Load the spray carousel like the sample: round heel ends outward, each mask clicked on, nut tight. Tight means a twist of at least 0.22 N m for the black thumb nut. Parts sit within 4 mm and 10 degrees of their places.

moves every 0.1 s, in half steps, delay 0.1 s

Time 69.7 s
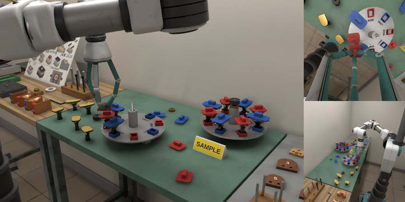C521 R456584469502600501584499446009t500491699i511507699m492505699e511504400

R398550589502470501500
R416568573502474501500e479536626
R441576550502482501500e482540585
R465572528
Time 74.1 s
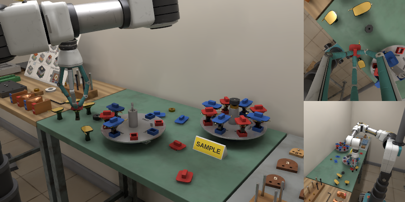C521 R430593495500600503593501464008t500491699i511508699m492505698e502510445

R586408434500506500500m509495496
R598428426e536474344
R605444421498506499500e530488336
R608460416497506500500e521498331
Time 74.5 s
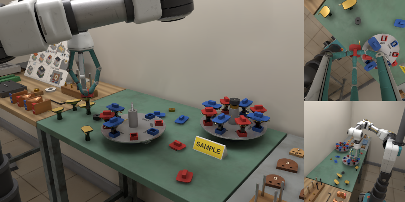C521 R444579485500600503592502462008t500491699i511508699m492505698e508503426

R611472416497506500500e511510328
R613484415498506499500e502520328
R613496415498506499500e491526332
R610512418498506499500e481534344
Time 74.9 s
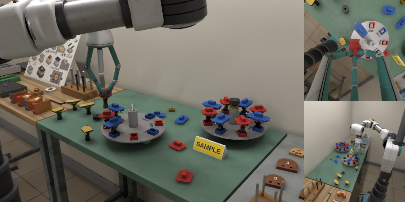C521 R462575472499600503591502459008t500491699i511508699m492505698e510503400

R603530422498506499500e475536354
R586552434498506499500
R565568448
R540574469
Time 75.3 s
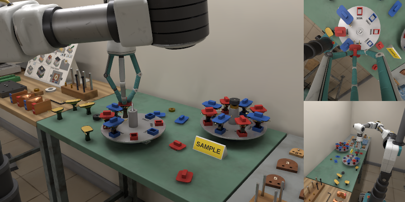C521 R477580460499600502590502456008t500491699i511508699m492505698e507508377

R521568481
R508548494
hold
hold
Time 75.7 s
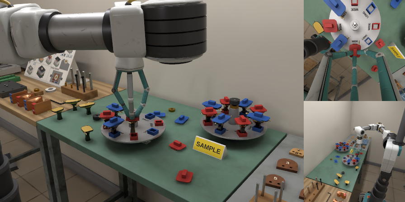C521 R482590457500600502589501455008t500491699i511508699m492505698e506513371

hold
Ri488490495
hold
hold
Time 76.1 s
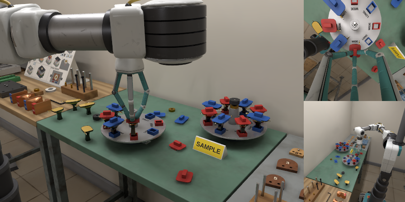C521 R482591457500600502589501455008t500491699i511508699m492505698e506514371

R497502500503496500500
R497506500504494498500
R497510500504494498500
R497512500
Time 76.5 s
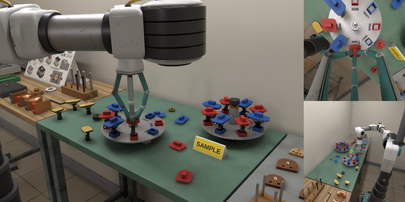C521 R482591457500600503590501457008t500491699i511508699m492505698e506514370

R497512500
R497514500
R497514500
R497512500
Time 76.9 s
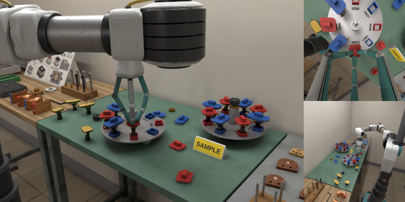C521 R482594457500600504591501458008t500491699i511508699m492505698e505515370

R497508500
hold
hold
Ri488490495m509496497
hold
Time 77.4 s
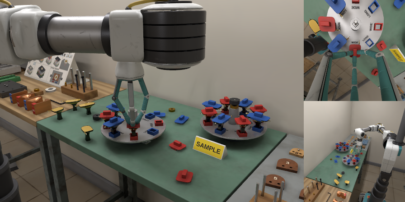C521 R482595457501600504591501458008t500491699i511508699m492505698e505515370

hold
R497496500t500505499i494495498m504498499
Rt500499500i500500501m500499500
R499494502i501500500m499500500
R499490502t500499500i501501500m499501500
R497482500t500498499i502501499m498501499
R497472500t500497500m498502500
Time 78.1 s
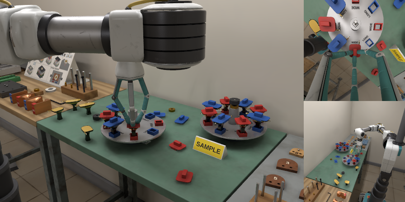C521 R482595457500600504591501458012t500489699i513509700m491506699e505515370

R502466494t500490500i507503499m492504500
R511464484500504500500i506502500m492504501
R533476462500512500500t500494501
R553490438499520502500m497501501
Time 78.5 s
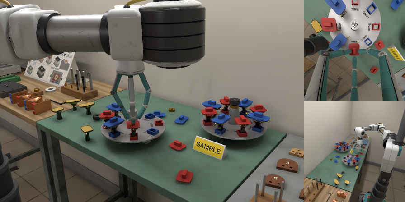C521 R483590457501600504591501458027t500480699i518511699m484510699e505514369

R573510418497526500500t500499500
R583526406497530500500
R589538400496532499500
R590546398496532499500
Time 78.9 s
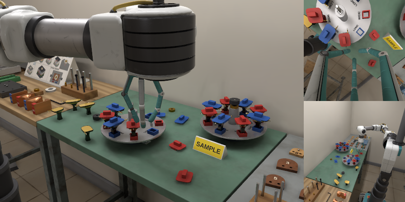C521 R493591446500600503585501447031t500478699i519511699m481511700e499516355

R590552398497532500500
R589558400497532500500
R583562406497530500500
R573566418496526499500
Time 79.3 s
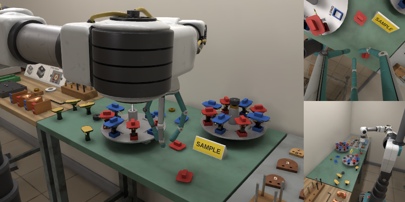C521 R507599430500600502575501433031t500478699i519511699m481511700e490518342

R552564439496518499500
R533556462497512500500
R514538480
R504520493
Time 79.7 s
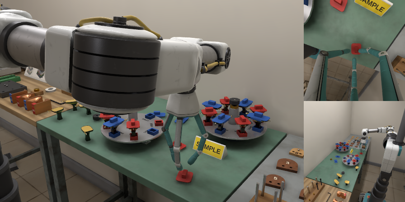C521 R517609419500600500566500425031t500478699i519511699m481511700e486519338

hold
hold
hold
hold
hold
